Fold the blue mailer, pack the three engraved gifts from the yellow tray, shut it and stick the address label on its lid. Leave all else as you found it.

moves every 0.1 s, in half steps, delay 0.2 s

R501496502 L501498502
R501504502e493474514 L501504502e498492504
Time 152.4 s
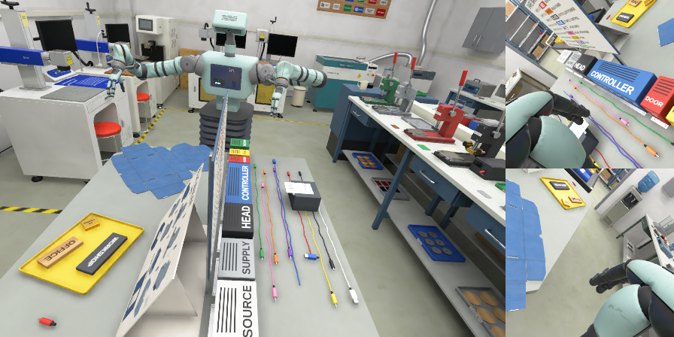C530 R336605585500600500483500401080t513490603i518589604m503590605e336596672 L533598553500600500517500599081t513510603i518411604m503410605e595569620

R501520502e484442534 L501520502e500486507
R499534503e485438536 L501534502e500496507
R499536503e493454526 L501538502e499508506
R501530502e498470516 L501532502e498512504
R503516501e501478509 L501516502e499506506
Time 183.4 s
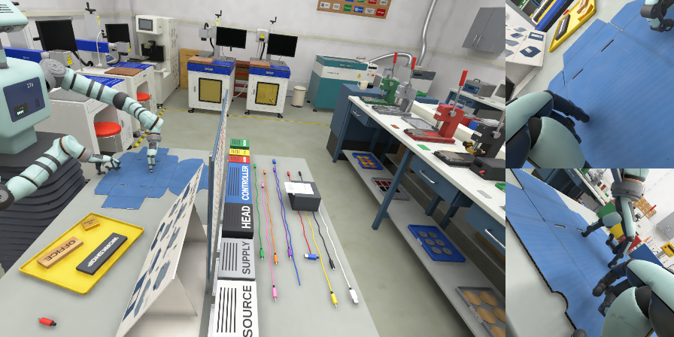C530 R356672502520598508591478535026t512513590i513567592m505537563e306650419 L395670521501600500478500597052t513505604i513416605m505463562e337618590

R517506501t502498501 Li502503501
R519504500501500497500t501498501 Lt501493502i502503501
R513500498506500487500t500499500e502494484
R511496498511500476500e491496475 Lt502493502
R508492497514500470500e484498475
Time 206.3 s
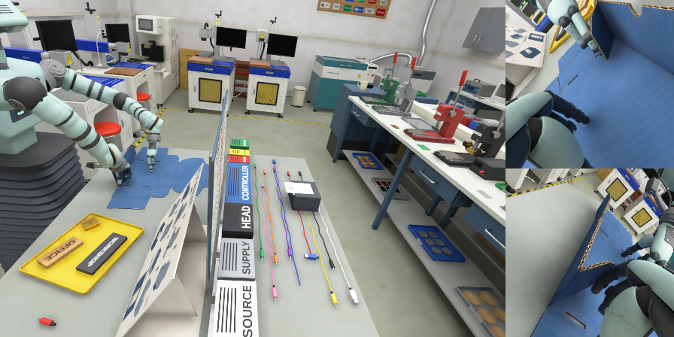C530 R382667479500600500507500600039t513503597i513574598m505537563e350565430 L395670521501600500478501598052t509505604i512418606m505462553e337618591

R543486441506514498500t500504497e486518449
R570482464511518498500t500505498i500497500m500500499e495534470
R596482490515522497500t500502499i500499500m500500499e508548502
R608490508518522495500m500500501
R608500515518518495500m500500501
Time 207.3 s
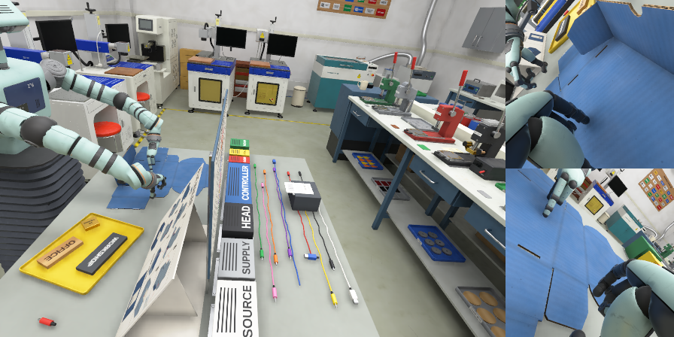C530 R422669468505598520532480593028t513511590i513567591m505537563e351599434 L395670521501600500478501598052t510505604i512418606m505462553e337618591

R498506523501500497500
R497502517505500497500
R499498510509500496500
R498492508512500497500t502500500
R499488506511500498500
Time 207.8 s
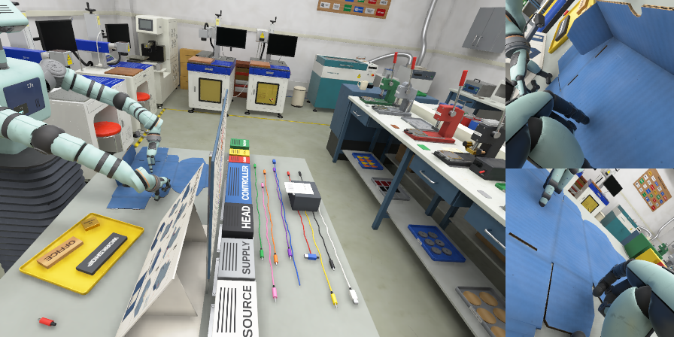C530 R422672472507597521533478592028t512511590i513567591m505537563e351601436 L395670521501600500478501598052t509505604i512418606m505462553e337618591

R499490496503500501500
R501498487494500502500t502502499
R502508489491500504500
R500516500491500504500t499500500
R498512508492500503500
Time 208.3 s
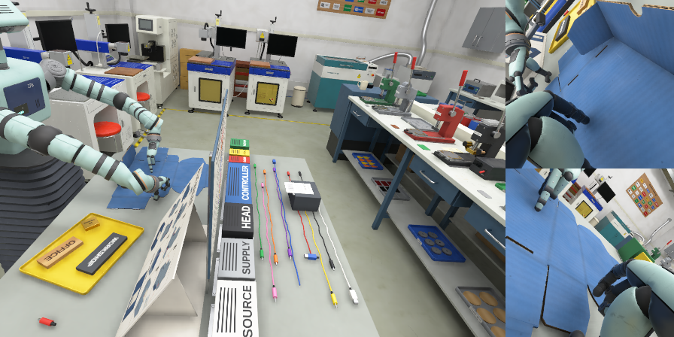C530 R423671470509597525532474591028t514511591i513567591m505537563e350601433 L395670521501600500478501598052t509505604i512418606m505462553e337618591

R496506512
R497506514
R498504516503500498500t501500500
R498498511514500496500
R497492507526500492500
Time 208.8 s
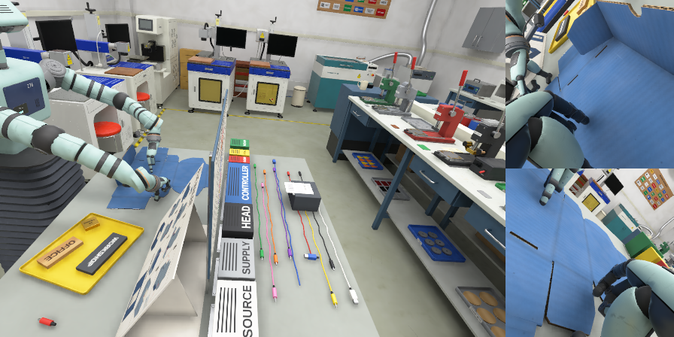C530 R422672472506598519533480592028t512511590i513567591m505537563e351602437 L395670521501600500478501598052t509505604i512418606m505462553e337618591

R499490506532498491500t503501500
R498488504532500491500t503502500
R496484505531500489500
R497482507531500489500
R496472512528500491500t503503499
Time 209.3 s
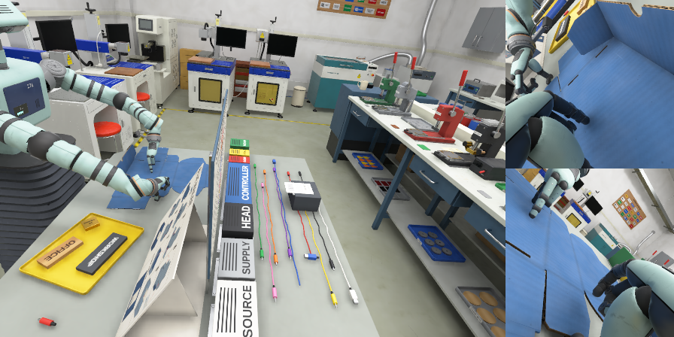C530 R422670472513591539530459586030t512509591i513567591m505537563e349606432 L395670521501600499478501598053t509505604i512418606m505462553e337618591

R496464519522500493500
R495462529t503503499
R496464541501500502500t504503499e508456487
R496470555487500506500
R497474557477500508500
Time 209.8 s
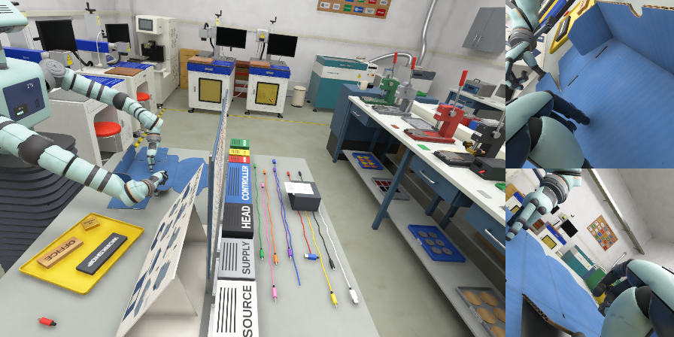C530 R422662474520580556526441576028t511511591i513567591m505537563e347605426 L395670520501600499478501598052t510505604i512419606m505462553e337618591

R494482559471500510500
R495494561467500512500
R495506561467500512500t500499500
R495516561469500511500t499499500
R496526555471500510500t499498500
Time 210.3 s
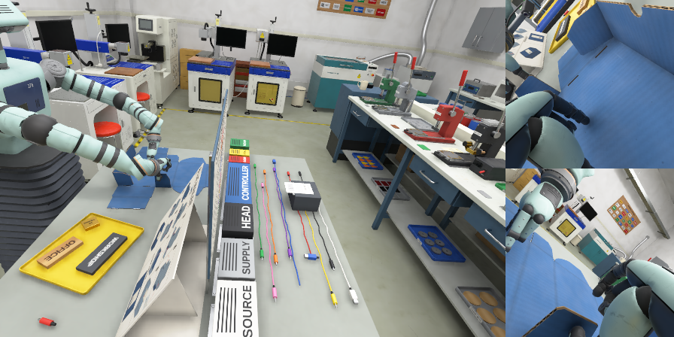C530 R421657490513592537530461587026t515513590i513567591m505537563e352590432 L395670521501600499478501598052t510505604i512418606m505462553e337618591

R497534550472500509500t498499500
R497544543477500505500e492544568
R498546533483500504500t499499500e486562552
R498530516
hold
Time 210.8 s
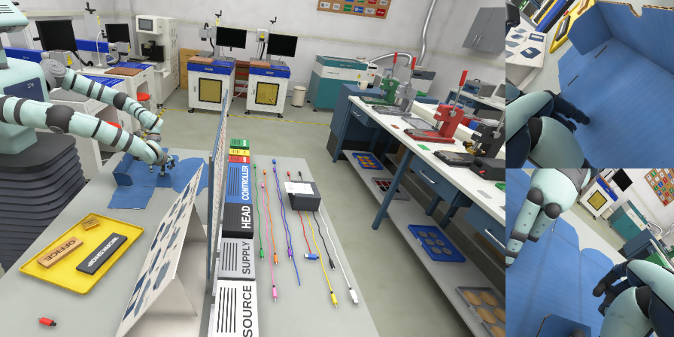C530 R419666503504599512533487594028t513512590i513567591m505537563e353592453 L395670521501600499478501598052t510505604i512418606m505462553e337618591

R499502498
hold
hold
R501474487502500499500
R501448476504500499500
